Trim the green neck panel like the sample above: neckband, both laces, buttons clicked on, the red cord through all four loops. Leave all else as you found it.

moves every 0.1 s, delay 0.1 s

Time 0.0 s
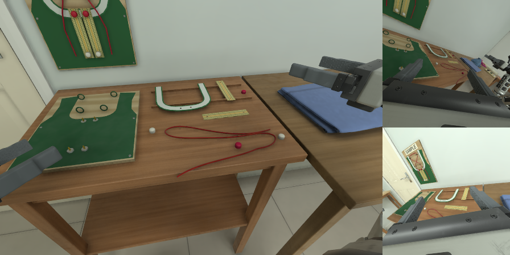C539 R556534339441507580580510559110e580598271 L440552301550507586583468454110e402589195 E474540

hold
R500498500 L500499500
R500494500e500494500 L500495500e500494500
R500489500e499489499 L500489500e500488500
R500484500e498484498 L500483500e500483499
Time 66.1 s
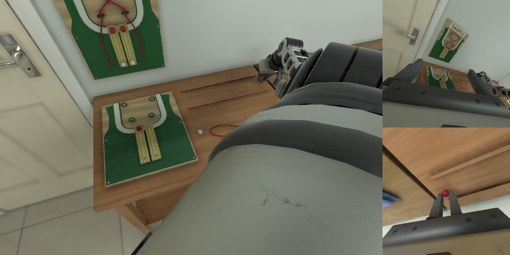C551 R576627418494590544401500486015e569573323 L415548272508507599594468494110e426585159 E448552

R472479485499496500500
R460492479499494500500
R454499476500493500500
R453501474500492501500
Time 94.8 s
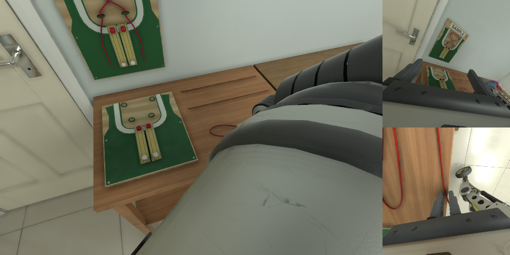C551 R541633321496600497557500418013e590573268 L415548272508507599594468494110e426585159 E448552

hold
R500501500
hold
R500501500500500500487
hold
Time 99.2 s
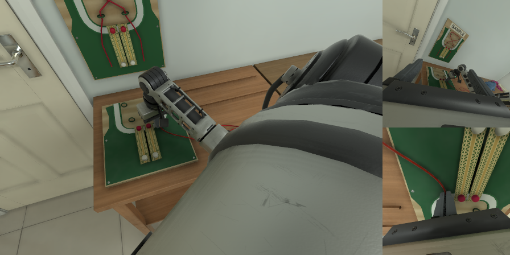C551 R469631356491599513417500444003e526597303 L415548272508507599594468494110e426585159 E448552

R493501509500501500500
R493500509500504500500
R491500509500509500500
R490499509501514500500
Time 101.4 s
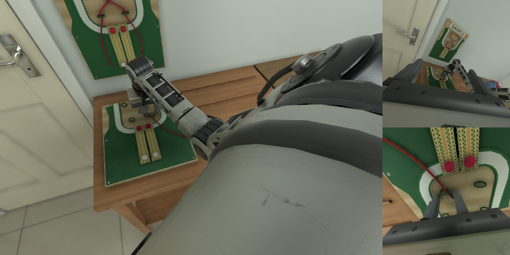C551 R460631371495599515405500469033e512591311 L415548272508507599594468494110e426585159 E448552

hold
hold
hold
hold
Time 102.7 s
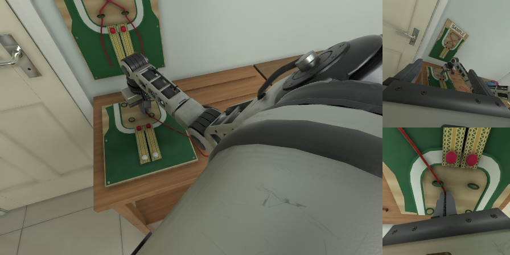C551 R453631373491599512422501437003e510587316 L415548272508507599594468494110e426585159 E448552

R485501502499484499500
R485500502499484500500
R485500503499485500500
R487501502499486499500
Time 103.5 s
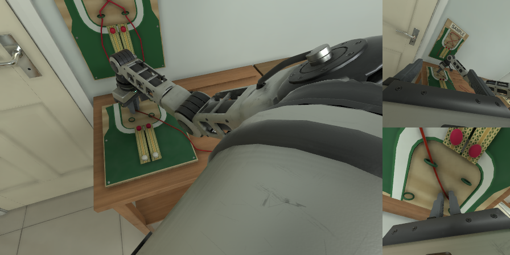C551 R444631374490599506449500414027e503579322 L415548272508507599594468494110e426585159 E448552

hold
R501499500
R506497496500497500500
R511495493500494500500
R514495491500493500500
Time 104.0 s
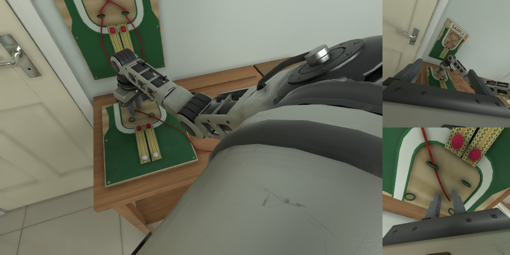C551 R446631373490599506451500413028e504580322 L415548272508507599594468494110e426585159 E448552

R513495492500494500500
R508497495500496500500
hold
hold
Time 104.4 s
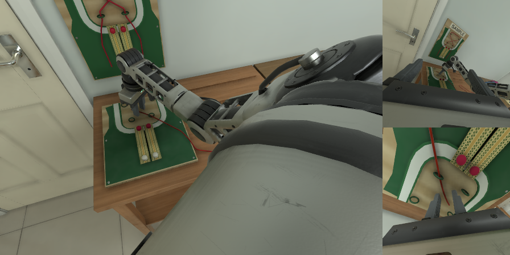C551 R450629371489599505458500409028e510584320 L415548272508507599594468494110e426585159 E448552

R500500500
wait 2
R501503502498499496494
R501506504496499493500
R500507504497499494500
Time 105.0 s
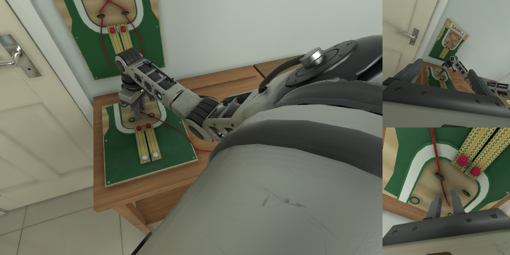C551 R450630371494600502459500409022e507581322 L415548272508507599594468494110e426585159 E448552

R500508502499499497500
hold
R500502500
hold
R500502500500500500478
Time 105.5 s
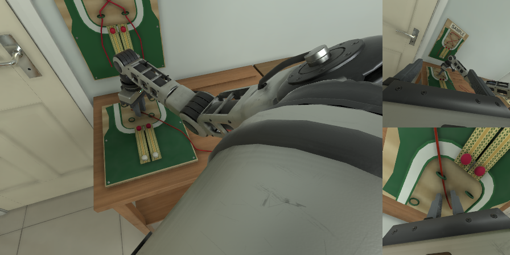C551 R450632372497600501460500409022e505580323 L415548272508507599594468494110e426585159 E448552

hold
hold
hold
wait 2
R496498500500503501500
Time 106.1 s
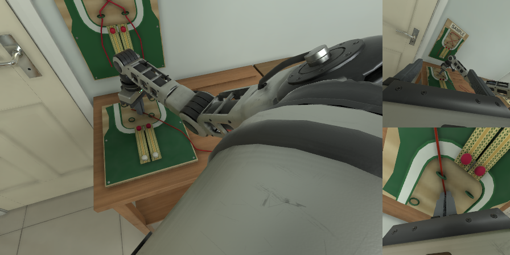C551 R450632372497600502460500409003e505580323 L415548272508507599594468494110e426585159 E448552

R492495500501506502500
R490495499502510502500
R491498497503514503500
R491500496503516503500
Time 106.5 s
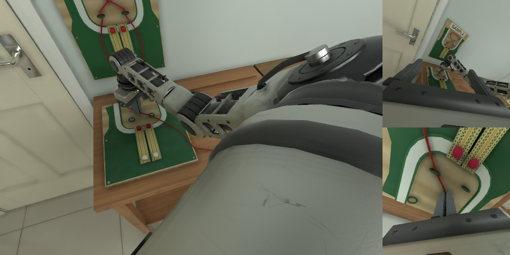C551 R447630372495600504449501414003e504580322 L415548272508507599594468494110e426585159 E448552

R492501496503516503500
R491500496503516504500
R491500496502516504500
R491500496502515503500
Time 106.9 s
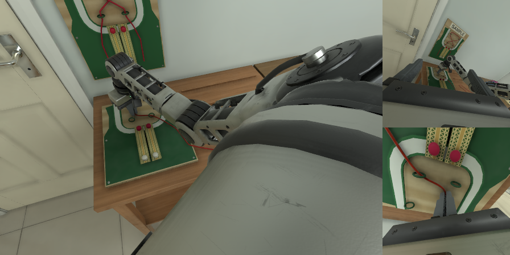C551 R443630370491599510430501429003e503583318 L415548272508507599594468494110e426585159 E448552

R492500497502514503500
R495500498502509502500
R499500499
hold
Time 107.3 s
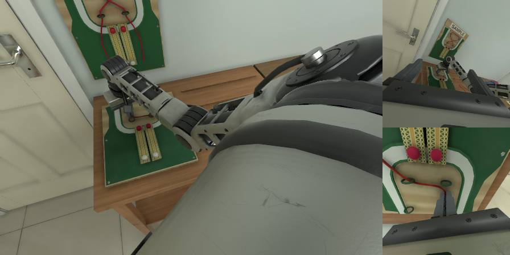C551 R441630369490598514419500442003e502584315 L415548272508507599594468494110e426585159 E448552

hold
hold
R499502504
R498503507500499499500
R496501509
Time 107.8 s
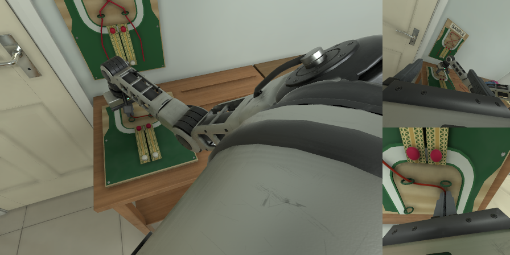C551 R440631370490598514419500441003e501583316 L415548272508507599594468494110e426585159 E448552

R495500508500501500500
R494500508500505500500
R492499508500509500500
R491498507500512500500
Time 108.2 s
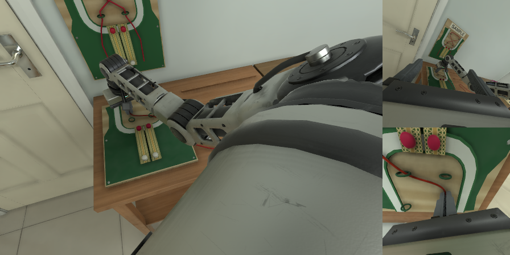C551 R438631373491599514417500445003e497579318 L415548272508507599594468494110e426585159 E448552

R492499506500515500500
R493499506500515500500
R493499505500514500500
R495499503500508500500
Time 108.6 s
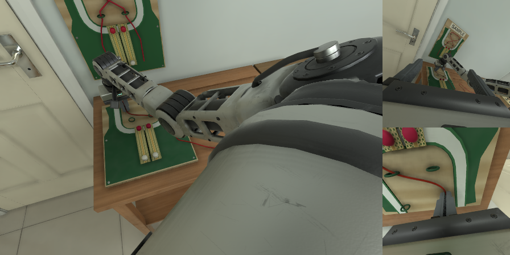C551 R435631376494599515408500461003e492575319 L415548272508507599594468494110e426585159 E448552

R498499501501503500529
hold
hold
hold
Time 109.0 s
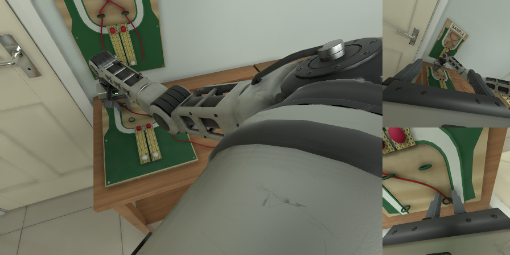C551 R434630376495598517405501469032e490573319 L415548272508507599594468494110e426585159 E448552

R500501501
R498502508501500501500
R496502515502500501500
R494501518505500502500
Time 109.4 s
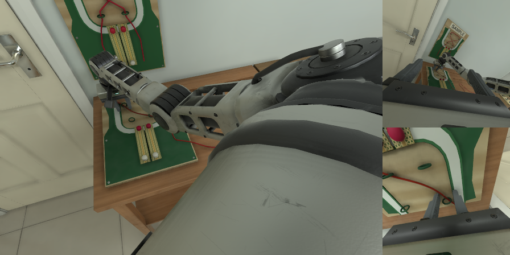C551 R433631378495598517405500468032e490572320 L415548272508507599594468494110e426585159 E448552

R494501518507500502500
R496502512
R498502506502500501500
hold
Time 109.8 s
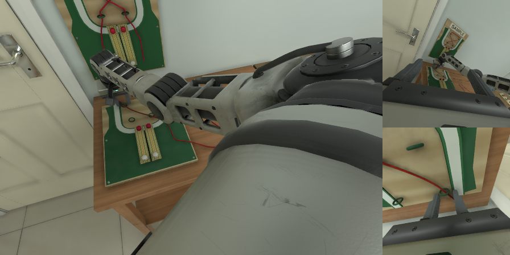C551 R431631384492597524405500468032e487567323 L415548272508506599594468494110e426585159 E448552

hold
hold
R500502500500500500468
hold
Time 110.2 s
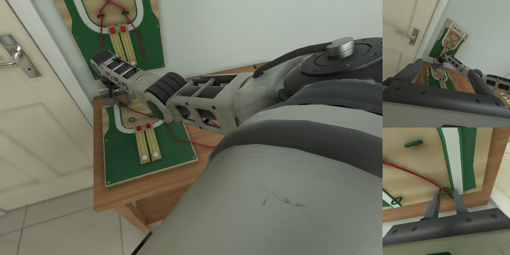C551 R431631384492597524405500468031e488567323 L415548272508507599594468494110e426585159 E448552

hold
hold
hold
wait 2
R497496507504504505500
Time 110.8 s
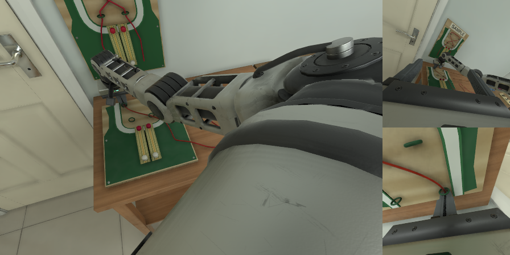C551 R431631384492597524405500468003e488567322 L415548272508507599594468494110e426585159 E448552

R496493514507509510500
R501493517506512511500
R508494516504515509500
R515496514502517507500
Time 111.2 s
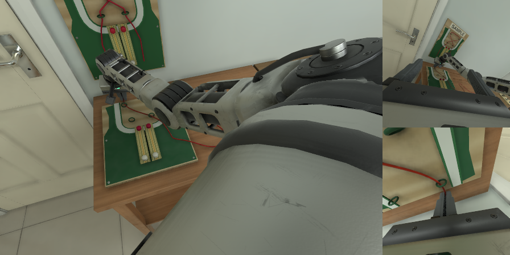C551 R432628391483593534402488484003e492572321 L415548272508507599594468494110e426585159 E448552

R519497511500518506500
R521498509499518505500
R523499509499518504500
R524500508499519503500
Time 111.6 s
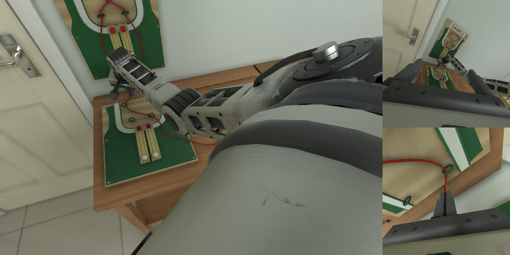C551 R439627395485592537402481508003e496576321 L415548272508507599594468494110e426585159 E448552

R525500507499519503500
R526501506498519502500
R527501505498519502500
R527501502498519501500
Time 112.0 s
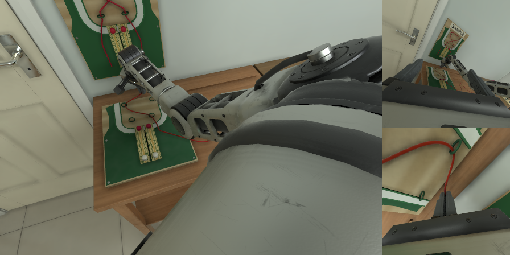C551 R450627398492592538409477536003e500579320 L415548272508507599594468494110e426585159 E448552

R527502500497519500500
R526502497496518499500
R526502493496518499500
R525502488496518498500
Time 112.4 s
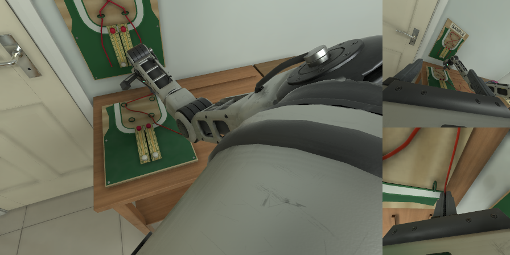C551 R462628397502594535423479561003e503581320 L415548272508507599594468494110e426585159 E448552

R525503484496518496500
R523502481495518496500
R522502478494518496500
R522502478494518495500
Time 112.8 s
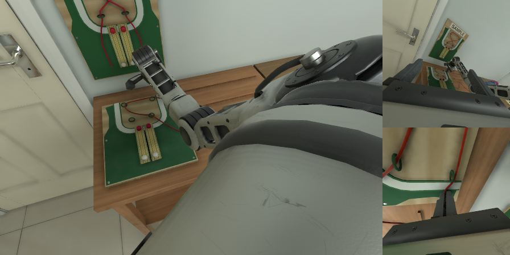C551 R474629388516596524445488582003e504585315 L415548272508507599594468494110e426585159 E448552

R522503477494517495500
R521503478494516495500
R518502481494514496500
R511501489496509498500
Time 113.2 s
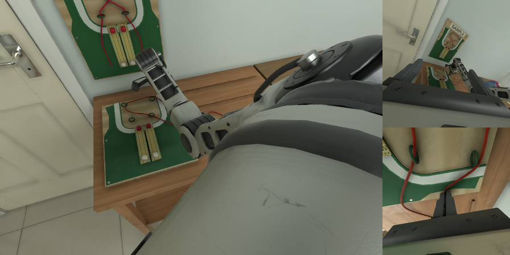C551 R483630379527596511466499594003e505588312 L415548272508507599594468494110e426585159 E448552

R504500496499503499500
hold
R499500500
hold
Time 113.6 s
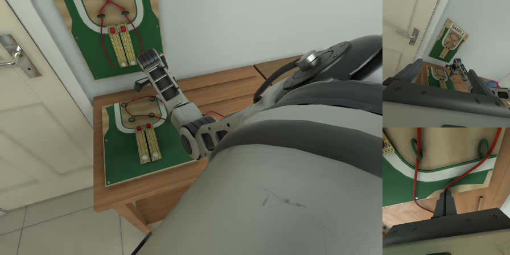C551 R484630378528595509468500595003e505588312 L415548272508507599594468494110e426585159 E448552

hold
R500500500500500500529
hold
hold
hold
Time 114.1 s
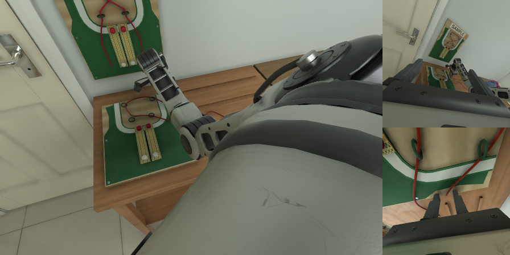C551 R484630378528595509468500595032e505588312 L415548272508507599594468494110e426585159 E448552

R500499500500499500500
R499492501500495500500
R499486501500489500500
R499487502500485500500
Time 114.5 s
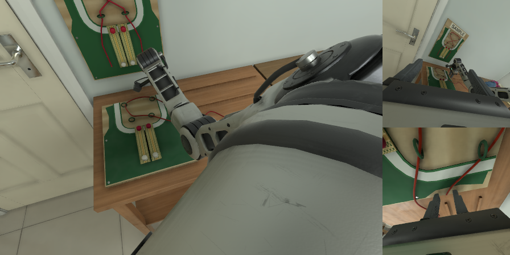C551 R483629378528595510465500594032e505588312 L415548272508507599594468494110e426585159 E448552

R499493502500483500500
R498497502500482500500
R497498503500481500500
R497499503501481500500
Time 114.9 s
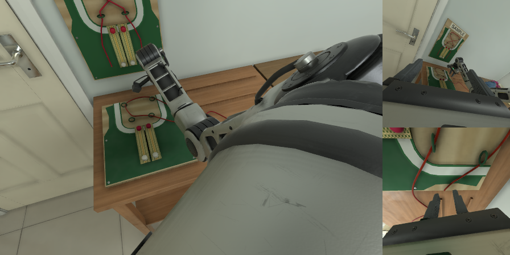C551 R483625379525595517443500582032e508589312 L415548272508507599594468494110e426585159 E448552

R497499502501482500500
R497499502500482500500
R497500503500482500500
R497500502500482500500
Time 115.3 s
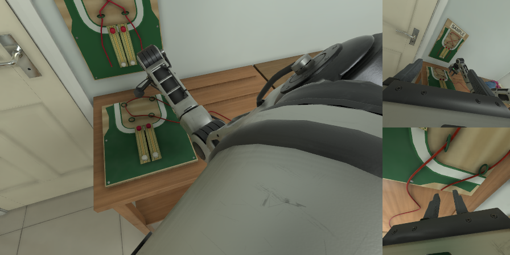C551 R481624380519595524423500563032e512591311 L415548272508507599594468494110e426585159 E448552

R497500502501482500500
R497500502501482501500
R496501502500482501500
R496501502500482500500
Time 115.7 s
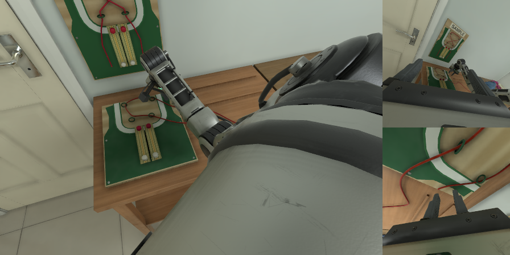C551 R480625381510595529407499537032e518592311 L415548272508507599594468494110e426585159 E448552

R497501502501482500500
R497501501501482500500e514500504
R497500501500482500500
R496500502500482500500
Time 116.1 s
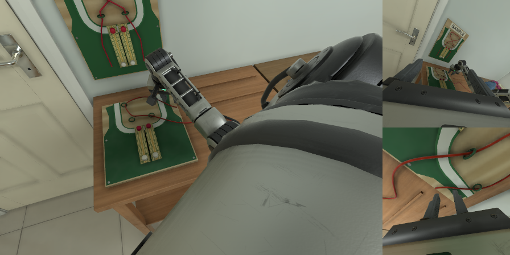C551 R478625382502595532401499510032e524593313 L415548272508507599594468494110e426585159 E448552

R496501502500482500500
R496501501501482500500
R497501501501482500500
R497501501500482500500
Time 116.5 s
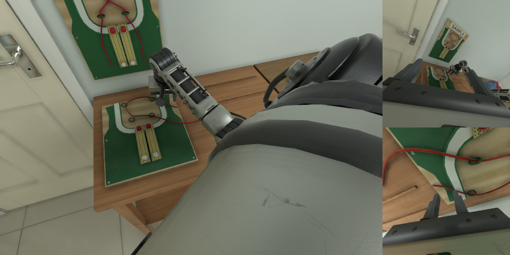C551 R477625382494595532402499482032e528592314 L415548272508507599594468494110e426585159 E448552

R497500501500481500500
R496500501500481500500
R496500501501482500500
R496501500501482501500
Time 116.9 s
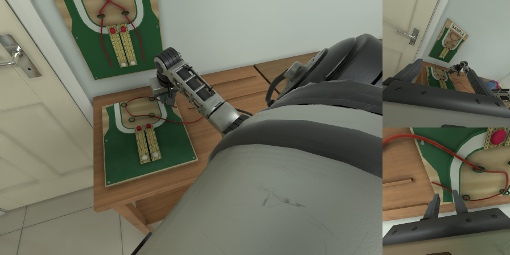C551 R475625383486595529409500459032e531591316 L415548272508507599594468494110e426585159 E448552

R497501500500482500500
R497501501500482500500
R497500501500482500500
R497501500500482500500
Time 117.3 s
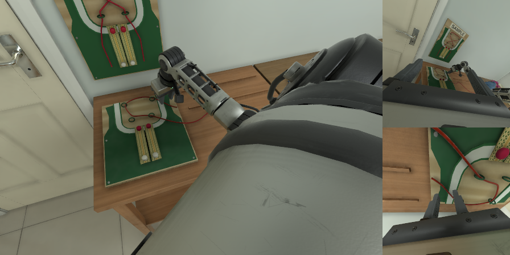C551 R474626383478594525423500436032e534590318 L415548272508507599594468494110e426585159 E448552

R497500500501483500500
R499500500500489500500
R500500500
hold
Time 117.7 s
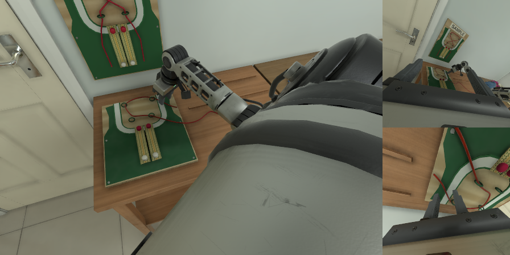C551 R473626383473594520441500419032e537588321 L415548272508507599594468494110e426585159 E448552

hold
hold
R498504502501497501488
R497509503501494501500
R499512502500495500500
